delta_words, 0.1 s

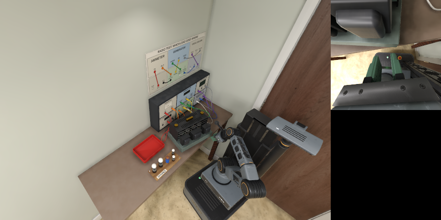R 383 990 759, -40 81 42, 72 -1 70, 25. Base. Camera 1039, 1 68 73, 100 -1 0

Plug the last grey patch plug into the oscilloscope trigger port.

R down 16 B500500500
